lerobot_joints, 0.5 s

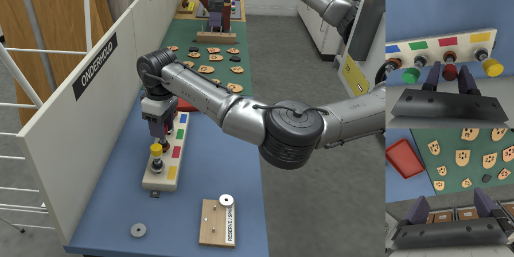R joints 112 43 -93 95 -73 100 -126, 528 -228 242, 0 0 -100, 0 -100 0, 94. L joints 90 36 -83 73 88 -97 -161, 639 262 111, 0 0 -100, 30 95 0, 39. Torso joints 184. Camera 497 900 608, 8 -79 -61, -99 -10 1
{"right_j1.pos": 111.8, "right_j2.pos": 42.9, "right_j3.pos": -93.2, "right_j4.pos": 95.5, "right_j5.pos": -72.9, "right_j6.pos": 100.0, "right_j7.pos": -126.4, "right_grip.pos": 100, "left_j1.pos": 90.0, "left_j2.pos": 35.9, "left_j3.pos": -82.7, "left_j4.pos": 72.5, "left_j5.pos": 87.8, "left_j6.pos": -97.2, "left_j7.pos": -161.1, "left_grip.pos": 42, "t1.pos": 183.7}

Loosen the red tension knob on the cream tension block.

{"right_j1.pos": 111.8, "right_j2.pos": 42.9, "right_j3.pos": -93.2, "right_j4.pos": 95.5, "right_j5.pos": -72.9, "right_j6.pos": 100.0, "right_j7.pos": -126.4, "right_grip.pos": 100, "left_j1.pos": 90.0, "left_j2.pos": 35.9, "left_j3.pos": -82.7, "left_j4.pos": 72.5, "left_j5.pos": 87.8, "left_j6.pos": -97.2, "left_j7.pos": -161.1, "left_grip.pos": 0, "t1.pos": 183.7}
